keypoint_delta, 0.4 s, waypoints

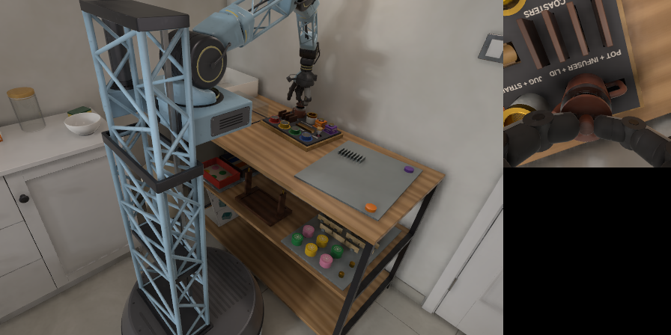R 296 615 1569, 0 100 1, -29 -1 96, 11, tips 0 -19 157, 30 95 176, 0 15 159, -30 100 175. Base. Camera 1499, 3 55 83, 100 -5 0

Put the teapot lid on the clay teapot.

R501509502495501506501501486t500504498i500500500m500494497r500500500 B500500500
